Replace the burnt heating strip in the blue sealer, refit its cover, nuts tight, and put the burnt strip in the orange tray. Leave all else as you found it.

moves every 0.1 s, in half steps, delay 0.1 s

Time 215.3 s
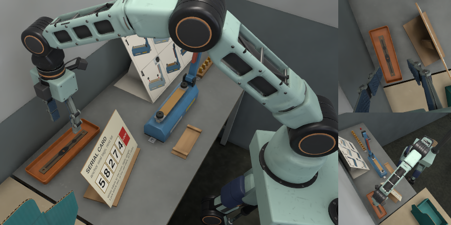C546 R439668393500600500586500449070e519568371

hold
hold
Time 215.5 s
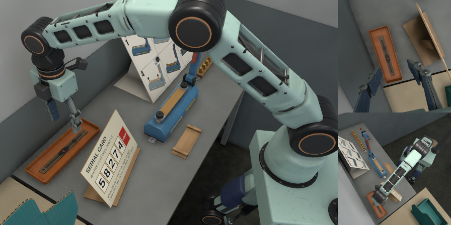C546 R439668393500600500586500449070e519568371

done
